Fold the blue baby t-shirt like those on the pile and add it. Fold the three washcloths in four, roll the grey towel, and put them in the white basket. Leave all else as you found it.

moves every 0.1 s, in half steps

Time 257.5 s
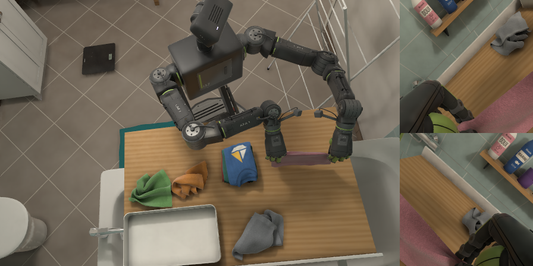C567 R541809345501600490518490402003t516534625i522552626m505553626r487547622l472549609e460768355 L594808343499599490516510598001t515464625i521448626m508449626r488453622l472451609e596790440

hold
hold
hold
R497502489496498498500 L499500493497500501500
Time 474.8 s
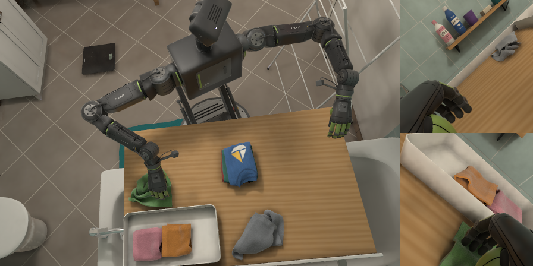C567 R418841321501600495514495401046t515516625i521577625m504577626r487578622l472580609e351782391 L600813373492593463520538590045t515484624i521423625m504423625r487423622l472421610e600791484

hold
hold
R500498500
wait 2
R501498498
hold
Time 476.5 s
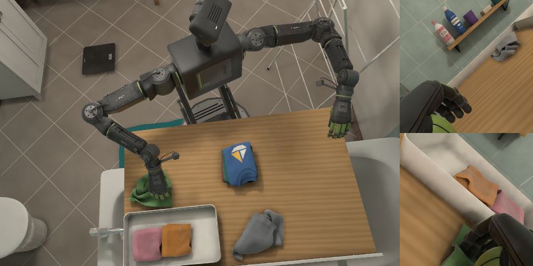C567 R419843320501600495514495401024t515527625i521566625m504565626r487565622l472569609e352782389 L600813373492593463520538590045t515484624i521423625m504423625r487423622l472421610e600791484

R501500498t500505500i500495500m500494500r500494500l500495500
Rt500505500i500495500m500494500r500494499l500495500
Rt500505500i500495500m500494500r500494499l500495500
Rt499505500i500495500m500494500r500494500l500495500
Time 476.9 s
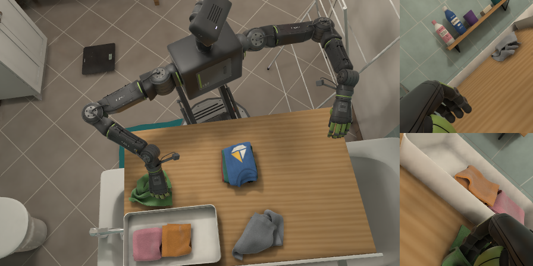C567 R419843319500600495514495401011t516533625i521560625m504558626r487557621l472562609e352782389 L600813373492593463520538590045t515484624i521423625m504423625r487423622l472421610e600791484

Rt499506500i500495500m500494500r500495500l500495500
Rt500506500i500495500m500494500r500495500l501495500
Rt500507499i500494500m500493499r500494500l501495500
Rt500508499i500493499m500492498r500495500l500495500
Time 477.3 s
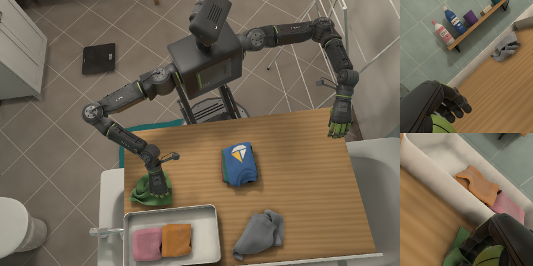C567 R419843319500600495514495401004t515536626i521556626m504554627r487550622l473556609e352782389 L600813373492593463520538590045t515484624i521423625m504423625r487423622l472421610e600791484

Rt500505499i500492499m500496498l500495500
Ri500491498l500495500
Rt502521493i499489496m501491496
Rt504535485i498482492m501487494
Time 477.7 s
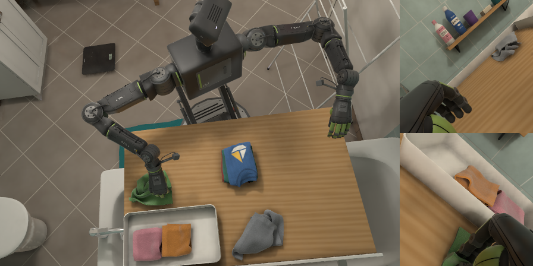C567 R419843319501600495514495401004t515535626i522553626m504553627r487547622l472551609e352782389 L600813373492593463520538590045t515484624i521423625m504423625r487423622l472421610e600791484

Rt506546475i497478488m501483491l500499500
Ri498478489
hold
Rt506544476m499483491
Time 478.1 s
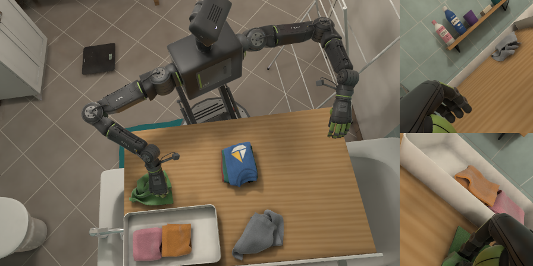C567 R419843319500600495514495401001t515537626i521552626m507553628r487547622l472549609e352782389 L600813373492593463520538590045t515484624i521423625m504423625r487423622l472421610e600791484

R499500502
hold
hold
hold
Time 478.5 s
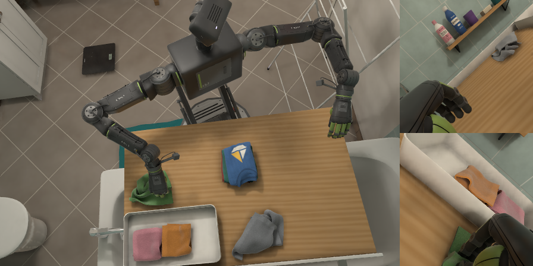C567 R419843319501600495514495401001t514537625i520553626m504554628r487547622l472549609e352782389 L600813373492593463520538590045t515484624i521423625m504423625r487423622l472421610e600791484

R496482503 Lt500495500i500505500m500504500r500505500l500503500
R493464505
R491456504 Lm500504500l500503500
R491456504 Lt500497500m500500501l500503500
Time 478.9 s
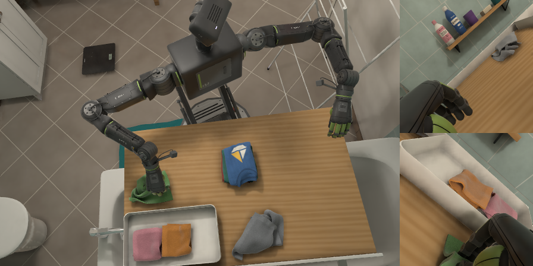C567 R417836320501600495513495401001t514537625i520553626m504554628r487547622l472549609e351782391 L600813373492593463520538590036t515479624i521428625m504427625r488428622l472424610e600791484

R493454505 Lt501486497i500508498m500503499
R493454505 Lt500495500i500503500m500501500
R493452505 Lt501486497i500508499m500505499
R495446504 Lt499507502i500496501m500501501
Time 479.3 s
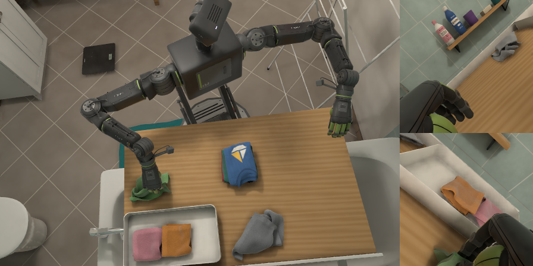C567 R416826321501600495514495401001t514537625i520553626m504554628r487547622l472549609e350782393 L600813373492593463520538590020t516468623i521435625m504430624r488428622l472426610e600791484

R497440505498500499500 Lm500500501
R500436504496498500500
R502430505496498500500 Lt500504500
R503426506496498500500 Li500499500
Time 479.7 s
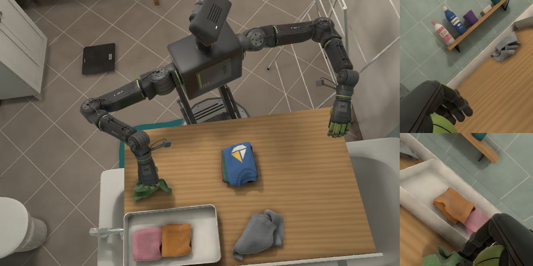C567 R416811322501600492515492401001t514537625i520553626m504554628r487547622l472549609e350782393 L600813373492593463520538590033t515477625i521429625m504429626r488428622l472426610e600791484

R503424506494496499500
R503422506
R503422506496498500500
R506424506496498500500 L500498500
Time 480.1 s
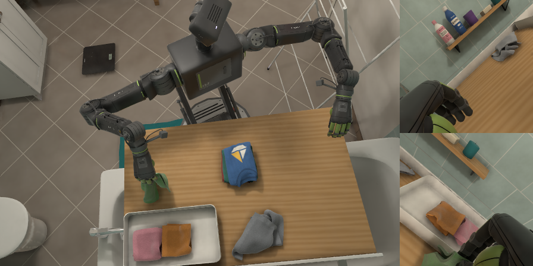C567 R417796323502599489516489402001t514537625i520553626m504554628r487547622l472549609e351780390 L600813373492593463520538590034t515478624i521429625m504429626r488428622l472426610e600791484

R512424507494498499500 L498496499
R519424508494496499500 L497494496502500501500
R525424509494496499500 L497490496502498508500
R532426508492494498500e521464473 L500490496502496517500
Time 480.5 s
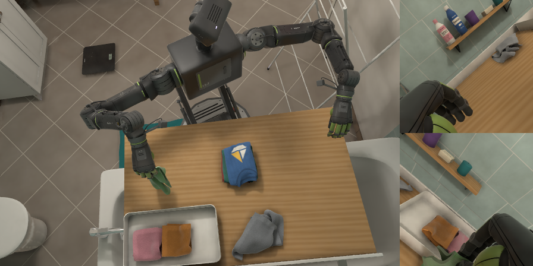C567 R422778324503599483519483403001t514538625i520553626m504554628r487547622l472549609e355775384 L599812372489593464517537591034t515478624i521429625m504429626r488428622l472426610e600791483

R541428508490494497500e523454474 L499488493503494520500
R544426510490494497500 L498486492503494520500
R549432510492494498500 L497484494503494520500
R550434509490494497500 L498484492503494520500
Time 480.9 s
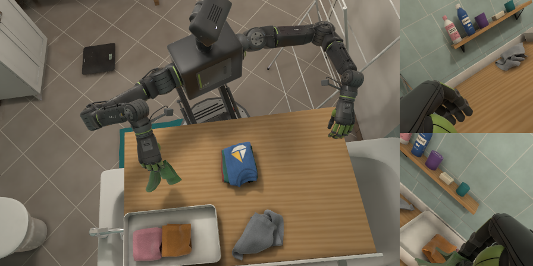C567 R432762326506597477523476406001t514538625i520553626m504554628r487547622l472549609e361765377 L599809370476591466507537593034t515478624i521429625m504429626r488428622l472426610e601792480

R553438511490492497500 L496484491503494520500
R553448511490494497500 L496486491503494520500
R535470507494496499500 L497490496
hold
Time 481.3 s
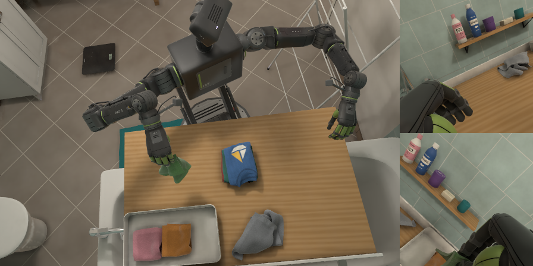C567 R442753327508596472527471408001t514538625i520553626m504554628r487547622l472549609e367757373 L598807369467588466500536593034t515478624i521429625m504429626r488428622l472426610e601793478

L497496501500500500500
hold
hold
hold
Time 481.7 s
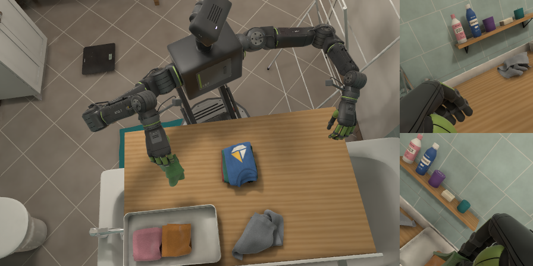C567 R441754327508596472527471408001t514538625i520553626m504554628r487547622l472549609e367757373 L598807368467588466500536593034t515478624i521429625m504429626r488428622l472426610e601793478

L501500503
hold
hold
L499498502
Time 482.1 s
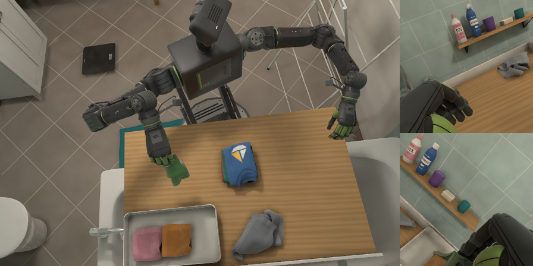C567 R441754327508596472527471408001t514538625i520553626m504554628r487547622l472549609e367757373 L598807369467588466500536593034t515478624i521429625m504429626r488428622l472426610e601793478

hold
hold
hold
hold
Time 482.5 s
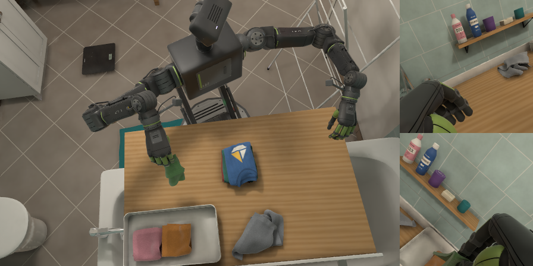C567 R441754327508596472527471408001t514538625i520553626m504554628r487547622l472549609e367757373 L598807369467588466500536593034t515478624i521429625m504429626r488428622l472426610e601793478

hold
hold
R531486505498498499500 L497492496501498510500
R562476511498496499500 L496484491503494520500
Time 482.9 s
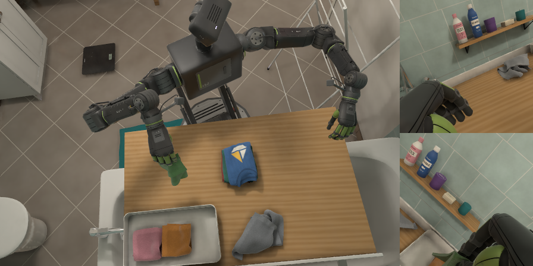C567 R446752327509595471528470409001t514538625i520553626m504554628r487547622l472549609e369756371 L597806368463587467497535594034t515478624i521429625m504429626r488428622l472426610e601794477

R580480511498496499500 L495482488503492524500
R583486511498496499500e554456477 L495484488503494524500
R584490513498496499500 L493484487505494525500
R583490515496496498500 L492482489505492525500
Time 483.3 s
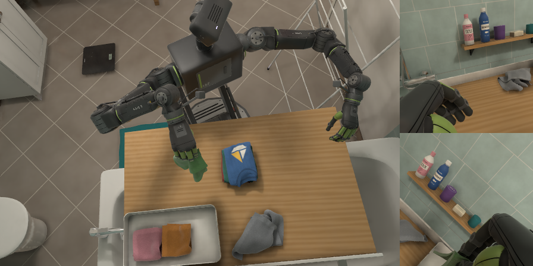C567 R465749330510595471530469410000t514538625i520553626m504554628r487547622l472549609e381746366 L596802365449579467486531594034t515478624i521429625m504429626r488428622l472426610e601794473

R582492512496496498500 L492482489503492524500
R582492512498494499500 L491482486504494522500
R582494512498494499500e567468489 L491482486504494522500
R582494512496496498500e567470493 L491484488503492524500
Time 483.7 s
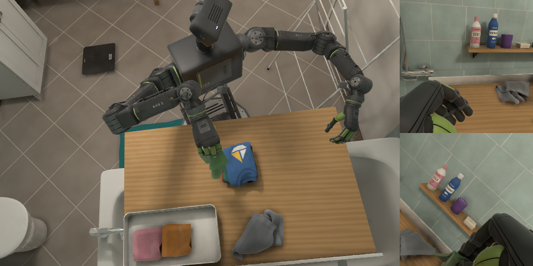C567 R484748332511595469533467412000t514538625i520553626m504554628r487547622l472549609e396739362 L594799362437570466476525594034t515478624i521429625m504429626r488428622l472426610e601795470

R579494513496496498500e570474492 L491484491503492524500
R579494513498496499500e570478492 L491484491504494522500
R578498510498496499500e571482495 L490486490503494520500
R577502510e569486499 L487488491502494517500
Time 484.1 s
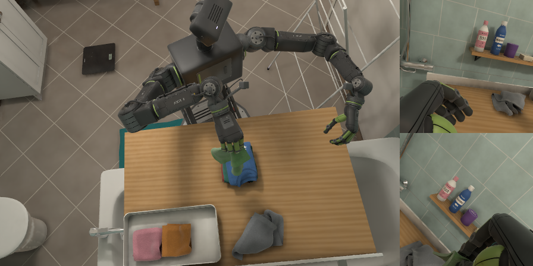C567 R500748334512594469536466413000t514538625i520553626m504554628r487547622l472549609e412734361 L593796360429560464468518593034t515478624i521429625m504429626r488428622l472426610e601796469

R572502509e570488501 L487488491502496517500
R572500509499498497500e569492503 L488488493503496515500
R572502509501496498500e570494506 L488488493503496515500
R572504509500496500500 L488488493501496514500
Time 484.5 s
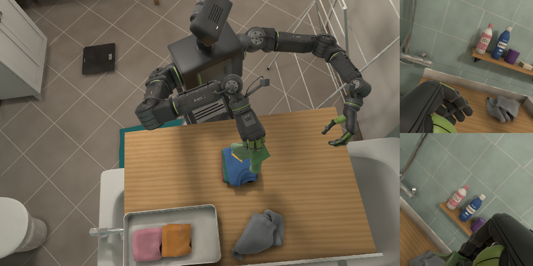C567 R519749336513594469537467413000t514538625i520553626m504554628r487547622l472549609e427732361 L590793357422550463463511592034t515478624i521429625m504429626r488428622l472426610e601797467

R572504509 L488490493501496514500
R574504510498498499500 L488490493502494517500
R574502510 L488490493502494517500
R572502509498498499500 L488490493503496515500
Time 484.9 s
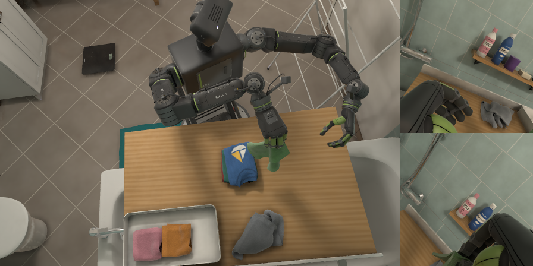C567 R536750338513594469538466414000t514538625i520553626m503554628r487547622l472549609e443732364 L588791355418541460458505591034t515478624i521429625m504429626r488428622l472426610e601797467

R570504508e570504526 L485490494503496515500
R566504508501496498500e564504528 L487488495501496514500
R539500507 L490492497500498509500
hold
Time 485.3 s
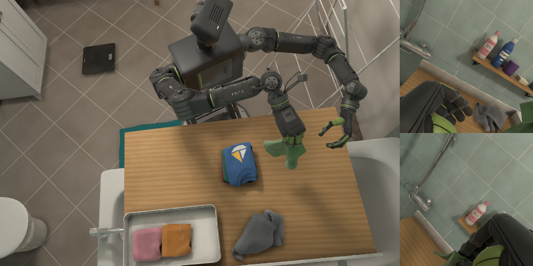C567 R548751340514594469540467415000t514538625i520553626m503554628r487547622l472549609e456733369 L586790354415534459456500590034t515478624i521429625m504429626r488428622l472426610e600798467

hold
hold
hold
hold
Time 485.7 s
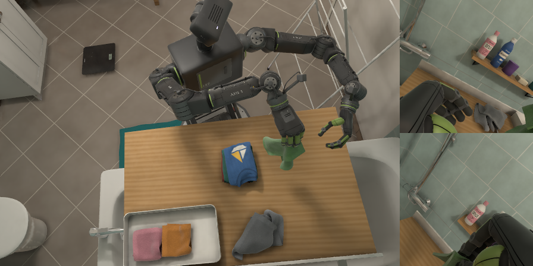C567 R548751339514594469540466415000t514538625i520553626m503554628r487547622l472549609e456733369 L586790354415534459456501590034t515478624i521429625m504429626r488428622l472426610e600798467

R498496504 L499498502
hold
R495496502
hold
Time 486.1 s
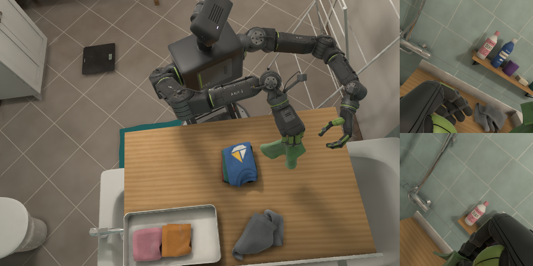C567 R548751340514594469540466415000t514538625i520553626m503554628r487547622l472549609e456733369 L586790354415534459456501590034t515478624i521429625m504429626r488428622l472426610e600798467

hold
hold
hold
hold
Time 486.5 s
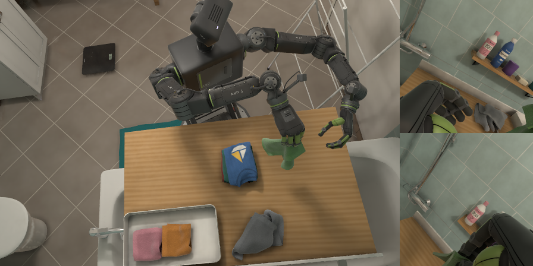C567 R548751340514594469540466415000t514538625i520553626m503554628r487547622l472549609e455733369 L586790354415534459456501590034t515478624i521429625m504429626r488428622l472426610e600798467

hold
hold
hold
hold
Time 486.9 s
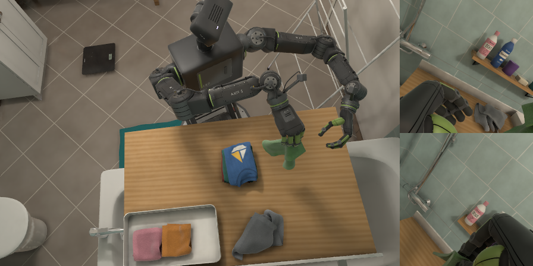C567 R548751340514594469540466415000t514538625i520553626m503554628r487547622l472549609e456733369 L586790354415534459456501590034t515478624i521429625m504429626r488428622l472426610e600798467

hold
hold
hold
hold
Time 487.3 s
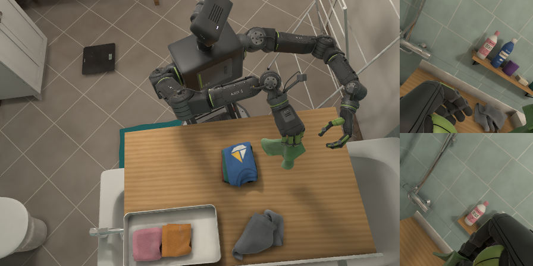C567 R548751340514594469540466415000t514538625i520553626m503554628r487547622l472549609e456733369 L586790354415534459456501590034t515478624i521429625m504429626r488428622l472426610e600798467

hold
hold
hold
hold
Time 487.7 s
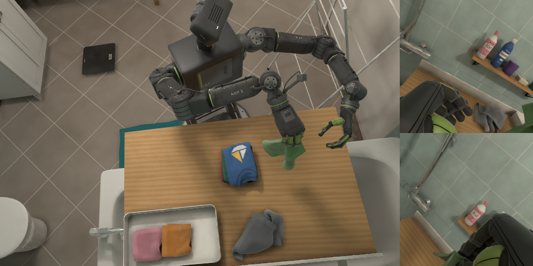C567 R548751340514594469540466415000t514538625i520553626m503554628r487547622l472549609e456733369 L586790354415534459456501590034t515478624i521429625m504429626r488428622l472426610e600798467

hold
hold
hold
hold
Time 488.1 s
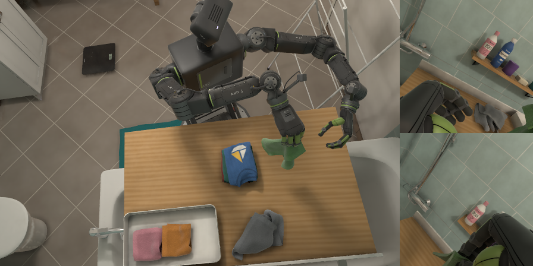C567 R548751340514594469540466415000t514538625i520553626m503554628r487547622l472549609e456733369 L586790354415534459456501590034t515478624i521429625m504429626r488428622l472426610e600798467

hold
hold
hold
hold
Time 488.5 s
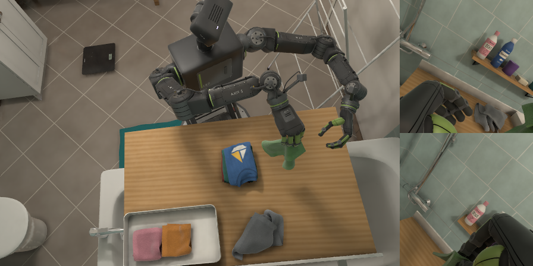C567 R548751340514594469540466415000t514538625i520553626m503554628r487547622l472549609e456733369 L586790354415534459456501590034t515478624i521429625m504429626r488428622l472426610e600798467

hold
hold
hold
hold
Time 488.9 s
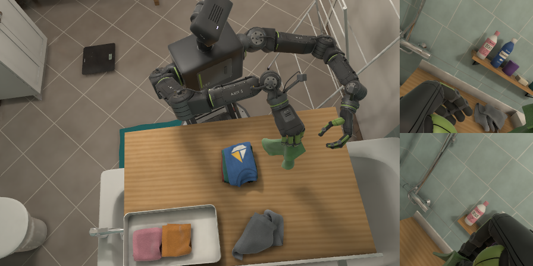C567 R548751340514594469540466415000t514538625i520553626m503554628r487547622l472549609e456733369 L586790354415534459456501590034t515478624i521429625m504429626r488428622l472426610e600798467

hold
hold
hold
hold
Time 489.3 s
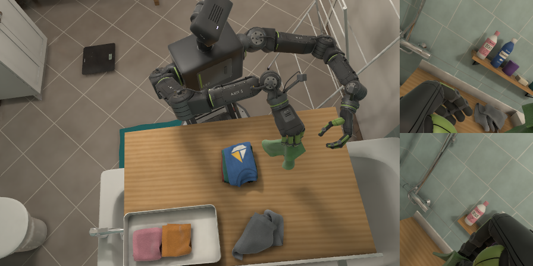C567 R548751340514594469540466415000t514538625i520553626m503554628r487547622l472549609e456733369 L586790354415534459456501590034t515478624i521429625m504429626r488428622l472426610e600798467

hold
hold
hold
hold
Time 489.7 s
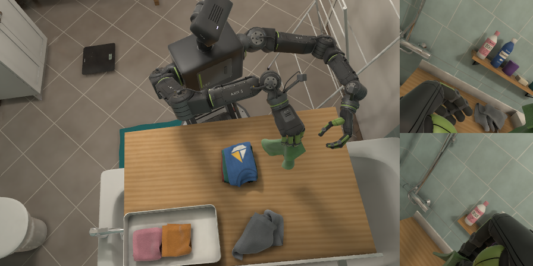C567 R548751340514594469540466415000t514538625i520553626m503554628r487547622l472549609e456733369 L586790354415534459456501590034t515478624i521429625m504429626r488428622l472426610e600798467

hold
hold
hold
hold
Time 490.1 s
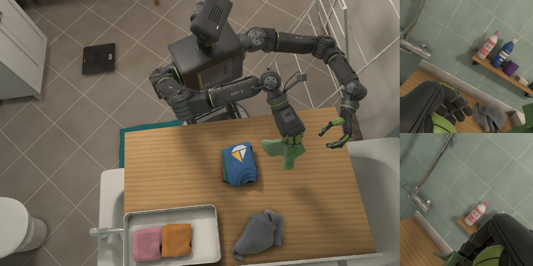C567 R548751340514594469540466415000t514538625i520553626m503554628r487547622l472549609e456733369 L586790354415534459456501590034t515478624i521429625m504429626r488428622l472426610e600798467

hold
hold
L488474484501504503500t500496500i500502500m500502500r500503500l501503500
L478450470499508506500t501484497i500508499m500505499e498492449
L473442462496512507500t500493499i500503499m500503499e496488441
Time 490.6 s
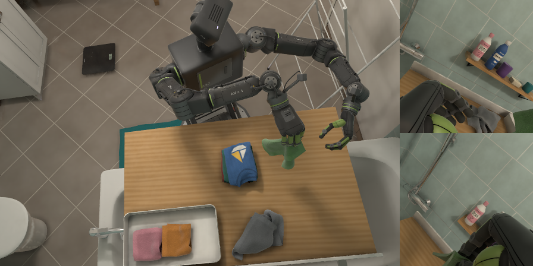C567 R548751340514594469540466415000t514538625i520553626m503554628r487547622l472549609e455733369 L583783350413531462460500592021t516469623i521433625m504432625r488430622l473428610e600797461

L473444462496512507500t501483495i499510498m500506498
L473444465496510507500t499508502i500498501m500499501
L471448469498510508500m500498501
L469454474498510508500
